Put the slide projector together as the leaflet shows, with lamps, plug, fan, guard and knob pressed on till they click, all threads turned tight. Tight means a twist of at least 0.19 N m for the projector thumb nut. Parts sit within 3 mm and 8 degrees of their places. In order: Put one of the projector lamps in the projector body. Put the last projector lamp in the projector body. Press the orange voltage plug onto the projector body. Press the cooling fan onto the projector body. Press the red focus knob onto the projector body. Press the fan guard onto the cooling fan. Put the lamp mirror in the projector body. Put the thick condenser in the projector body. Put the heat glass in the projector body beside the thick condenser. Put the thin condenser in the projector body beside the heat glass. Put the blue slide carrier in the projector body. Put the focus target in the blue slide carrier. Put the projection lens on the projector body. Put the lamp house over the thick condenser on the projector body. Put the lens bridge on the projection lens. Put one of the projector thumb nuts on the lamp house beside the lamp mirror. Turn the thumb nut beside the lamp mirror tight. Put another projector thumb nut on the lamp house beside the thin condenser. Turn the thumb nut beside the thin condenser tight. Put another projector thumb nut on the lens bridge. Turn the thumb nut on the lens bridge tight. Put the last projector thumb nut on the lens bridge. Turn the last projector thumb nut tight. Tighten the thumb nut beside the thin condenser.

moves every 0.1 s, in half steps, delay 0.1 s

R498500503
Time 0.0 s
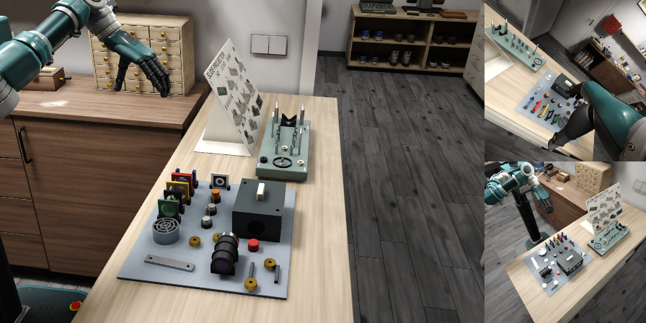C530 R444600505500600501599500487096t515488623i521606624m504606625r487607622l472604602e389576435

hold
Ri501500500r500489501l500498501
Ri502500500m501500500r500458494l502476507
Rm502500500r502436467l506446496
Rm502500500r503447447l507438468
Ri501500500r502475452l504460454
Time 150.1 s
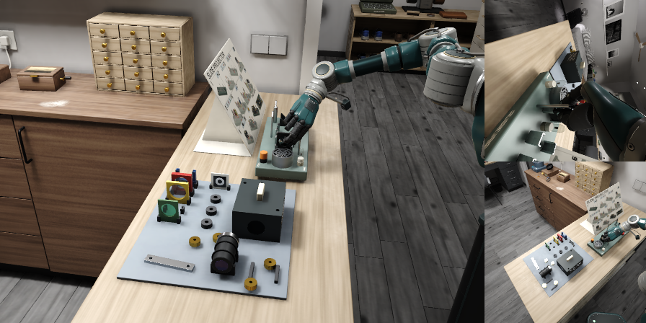C530 R541656552445584501488493401000t516538624i525552626m507553625r490543556l478542551e640587557

hold
hold
hold
Rt501514495i497493497m499494497
Rt501500500i500499500m500499500
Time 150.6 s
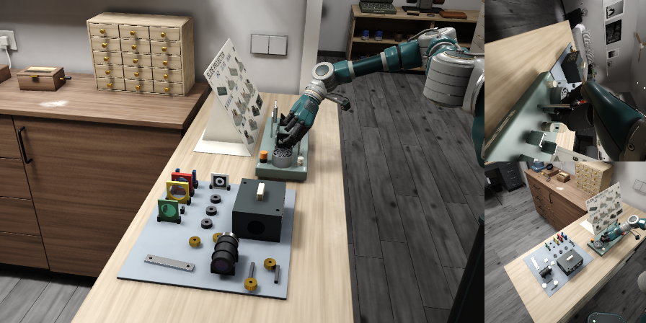C530 R541656552445584500488493401000t516538624i525553626m507554625r490543556l478542551e640587557

Rt500499500i500501500m500501500
Rt500499500i501502500m500502500
Rt500499499i500502499m500503499
Rt500498500i500503500m500503500
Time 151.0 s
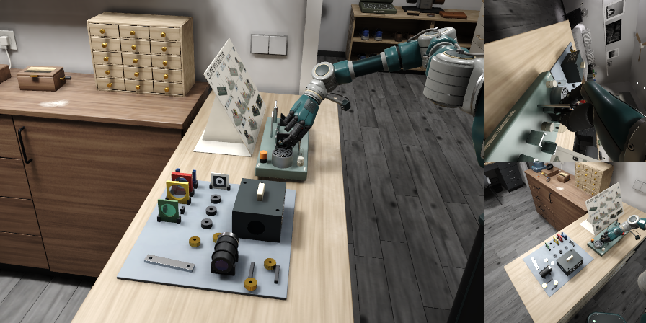C530 R541656552445584501488493401005t516535625i525555626m507555626r490543556l478542551e640587557

Rt499496500i499506500m500505500r500498503l500498502
Rt499497500r500499503l500499503
Rt499499500r500498506l501498505
Ri499501500l500499503
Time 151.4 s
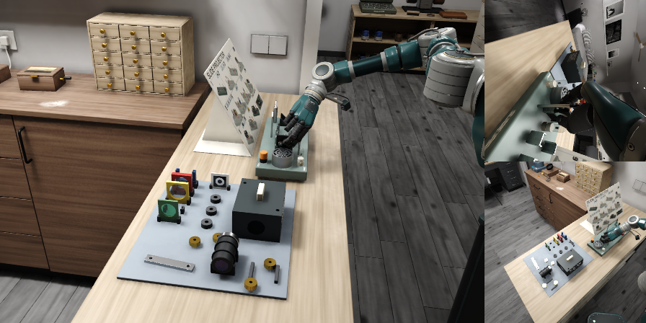C530 R541656552445584501488493401014t515532624i524560626m507561625r490542560l478541554e640587557

hold
Rr500500502l500500502
Rr500500502
Rm499500500r500500502
Rr500500502l500500502
R500490497
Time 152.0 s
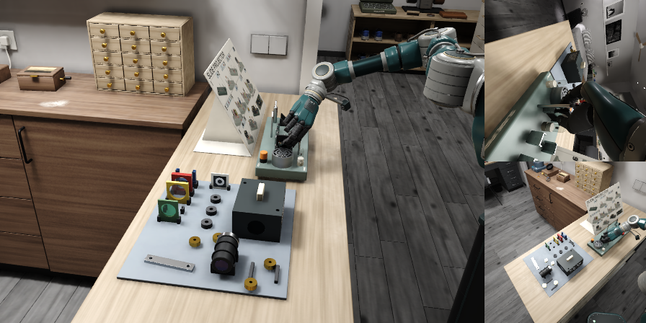C530 R541656552445584501488493401013t515532624i524561626m506561625r490541565l478540558e640587557

R500472497e499478502
R500462497500500497500r500499501l501500501e495466504
R498460496499500494500l501499501e490464503
R495470496500500487500e481468505
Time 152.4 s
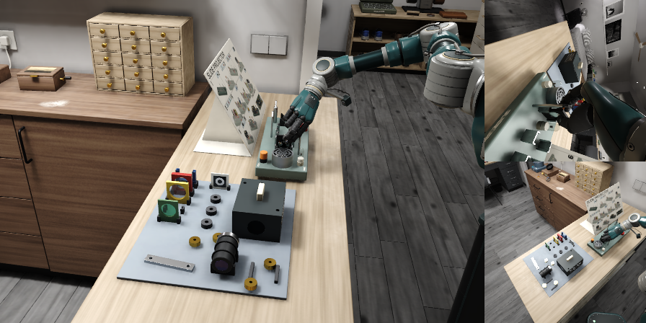C530 R541650552446584501488493401013t515532624i524561626m506561625r490540566l478540559e639580558

R494482498500500480500e460464510
R491490498501500473500e446464511
R490492497499500469500e440462509
R491492498500500467500
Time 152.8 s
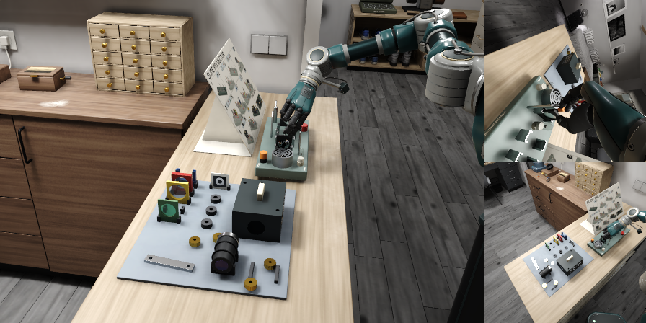C530 R540647552463593500487495401013t515532624i524560626m506561625r490540566l479539560e630572559

R491492498500500467500
R491492498500500470500
R491494498500500470500
R491494498501500473500e446500501
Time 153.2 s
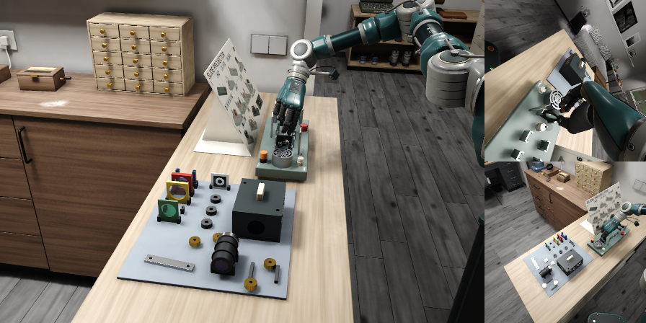C530 R539646552483599500486498401013t515532624i524560626m506561625r490540566l479539560e618566560

R492496497500500477500e458514503
R495496496499500484500
R497496498500500490500
hold
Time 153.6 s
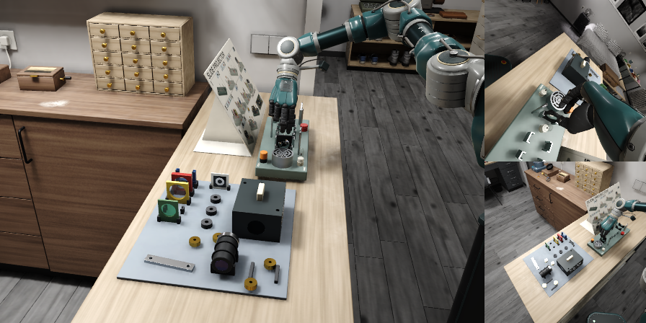C530 R538645552498600500486499401013t515532624i524560626m506561625r490540566l479539560e612567560

hold
hold
hold
R491484488t500496500i500504500m500504500
R481470475
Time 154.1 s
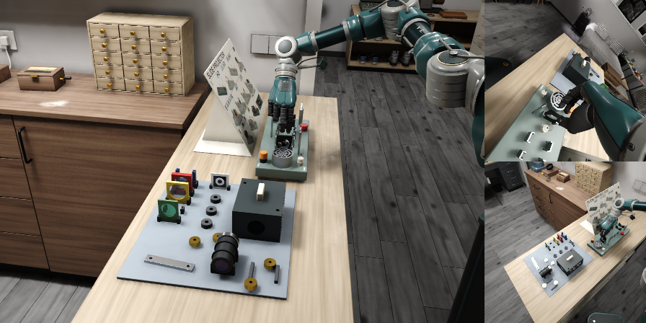C530 R537644552499600500486500401014t515532624i524561626m506561625r490540566l479539560e611566560

R462474454
R444486435500500497500
R430496421
R423502416500500500500
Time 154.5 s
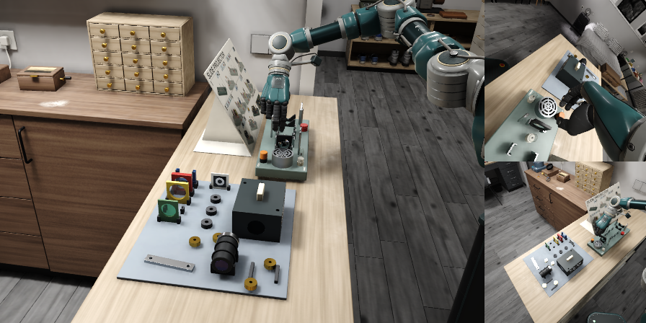C530 R529640542500600500486500401021t515529624i524564626m506565626r490540566l479539560e602566559

R421502419
R417502424
R412504430
R407506437
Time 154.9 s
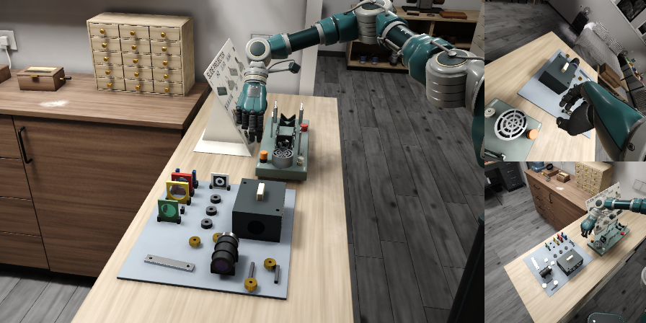C530 R511641526500600500486500401021t515529624i524564626m506565626r490540566l479539560e586571556

R403506446
R402506453
R399508461
R397508467
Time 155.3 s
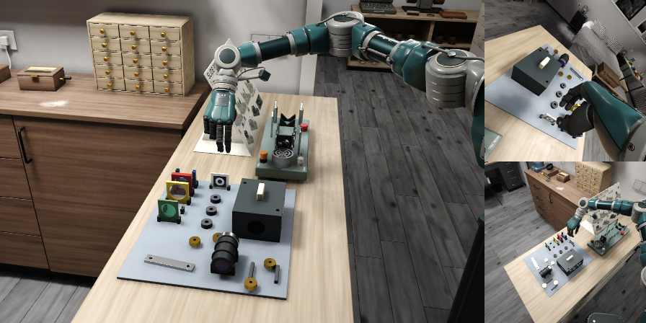C530 R486644514501600500486500401021t515529624i524564626m506565626r490540566l479539560e566580546

R402510470
R414514474
R441526482
R467534490
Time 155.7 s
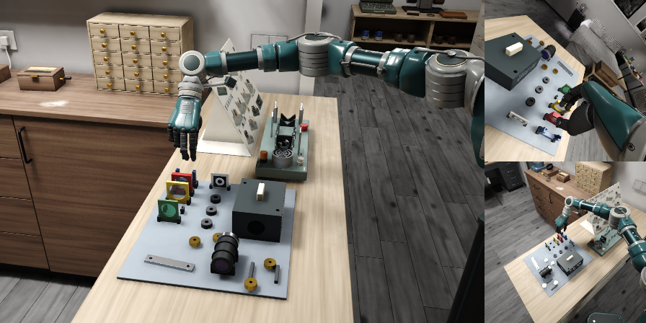C530 R469647509501600499485499401021t515529624i524564626m506565626r490540566l479539560e548588528

R488530499
R500520500
R506510499
R506504499
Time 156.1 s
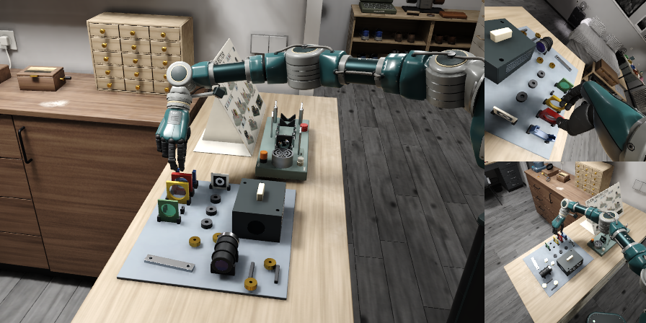C530 R465653508500600500485500401021t515529624i524564626m506565626r490540566l479539560e545591524

hold
hold
hold
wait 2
R510496500
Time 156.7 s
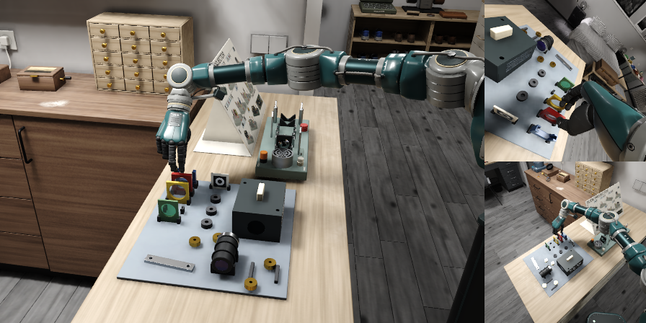C530 R465653508500600500485500401021t515529624i524564626m506565626r490540566l479539560e545591524

hold
hold
hold
hold
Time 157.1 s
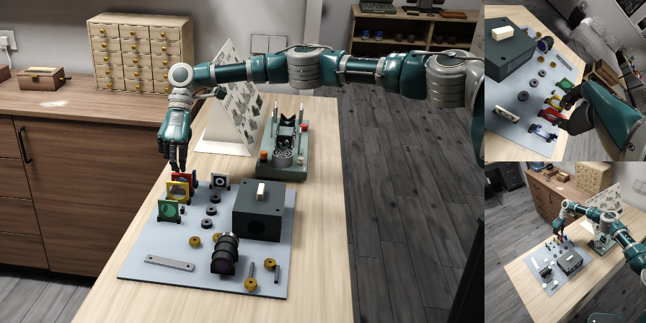C530 R466653509500600500485500401021t515529624i524564626m506565626r490540566l479539560e546591525

hold
hold
R507508498
R507522498
R507528498
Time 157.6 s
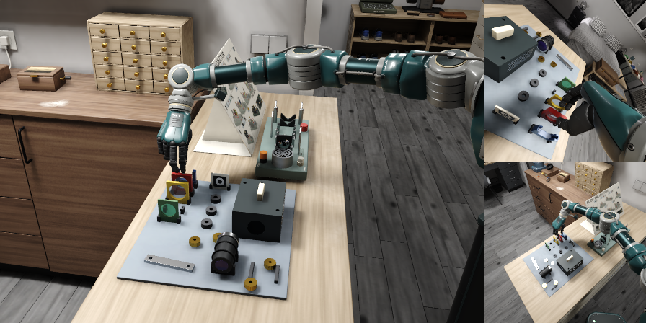C530 R466656508500600500486500401021t515529624i524564626m506565626r490540566l479539560e545592525

R506526499
R506518499
R504510498
hold
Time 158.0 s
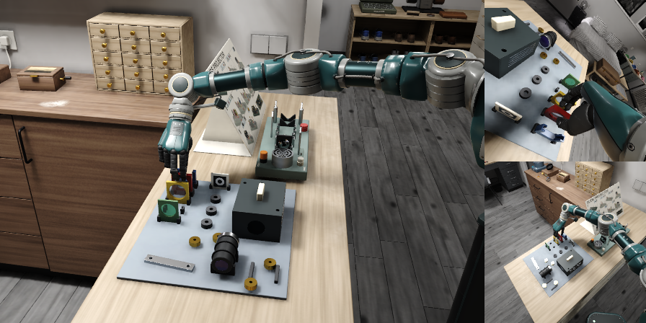C530 R466660508500600500485500401021t515529624i524564626m506565626r490540566l479539560e545594523

R507500498
hold
R506498499t500506500i500494500m500495500
hold
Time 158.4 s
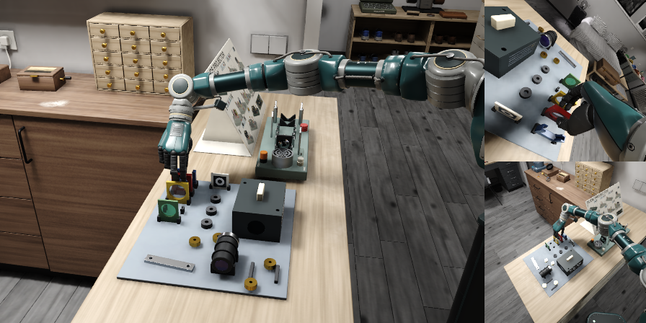C530 R466660508500600500485500401016t515531624i524562626m506563626r490540566l479539560e545594523

Ri500494500m500495500
Rt500505500i500494500m500494500
Rt500501500i500499500m500495500
Rt500500499m500494500
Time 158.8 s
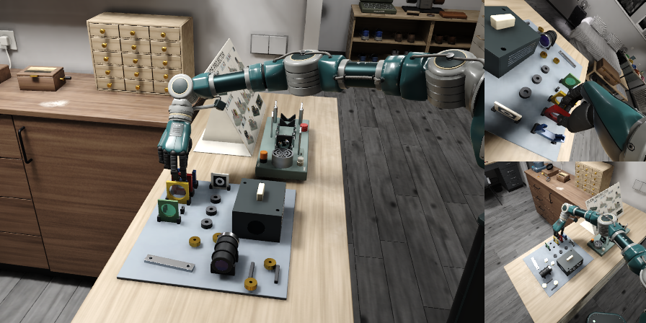C530 R466660508500600500485500401009t515533625i524558626m506558626r490540566l479539560e545594523

Rt501509497i499495498m500497498r500500499l500500499
Rt502518494i498490497m500494496r500500497l500500497
Rt502525491i498488495m500492494l501500497
Rt502523492i498489496r500500497
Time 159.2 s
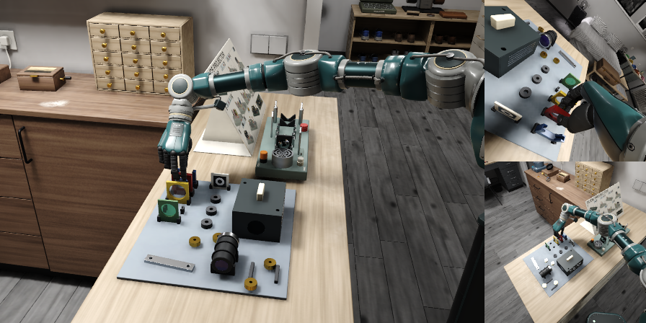C530 R466661508500600500485500401007t515535624i524557626m507557625r490540564l479539557e545594523

Ri498488495m499491495r500500497l501501497
hold
Rr500500497
Rr500500497l500500498
hold
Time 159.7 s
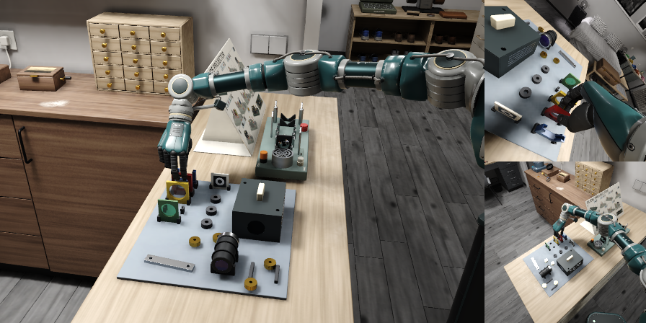C530 R466661508500600500485500401007t515535624i524557626m506557625r490540560l479540554e545594523

R506488499r500501497l500500498
R506474499
R507456500
R509438502r500501499l500501499
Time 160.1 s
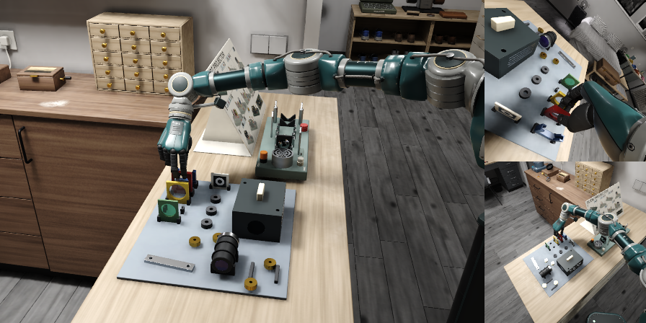C530 R466657508500600500485500401007t515535624i524557626m506557625r490540558l479540552e546592525

R515428519
R526428545
R535442572t503521492r499501499l500501499
R543462588
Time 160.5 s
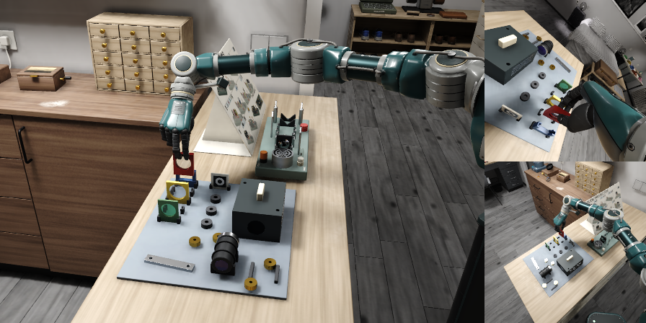C530 R470642518500600500485500401007t515535624i524557625m506557625r490541557l478541551e550587532

R547474594
R548478595500498497500r500502499
R554480591499498494500
R560480586
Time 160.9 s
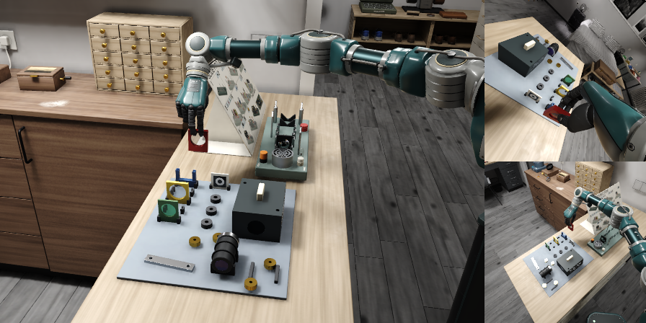C530 R479637538502600499486499401007t515535624i524557625m506557625r490543556l478542551e555584537

R571482582501500496500
R580484576501500496500
R589486565499500494500e551478542
R596488556499500494500e564474544
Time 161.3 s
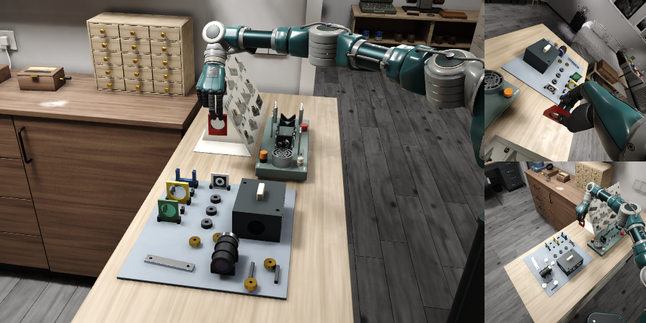C530 R495634555505600499486500401007t515535624i524557625m506557625r490543556l478542551e566579546

R600490544499500494500e576474543
R606492533499500494500e582472540
R609496525499500494500
R608498520499500494500
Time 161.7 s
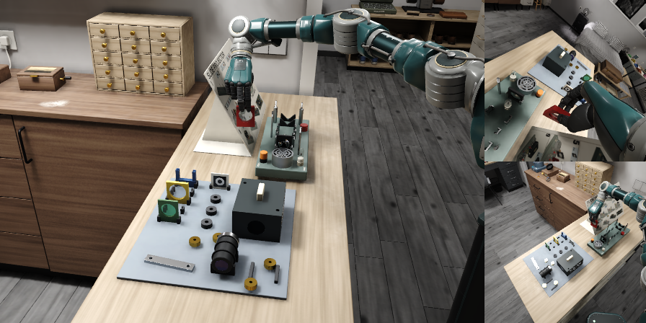C530 R517632563508600499486500401007t515535624i524557625m506557625r490543556l478542551e586572556

R602502518499500494500
R593506516499500494500
R571518512499500494500
R542534504
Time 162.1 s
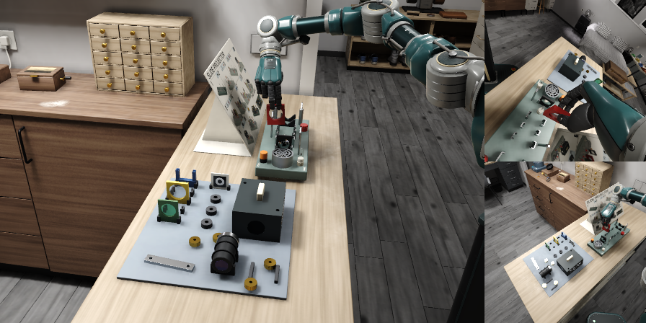C530 R537634567512599499486500401007t515535624i524557625m506557625r490543556l478542551e602568559

R517540501501498496500t504522492
R504530498500498497500
R498516496
R501506496
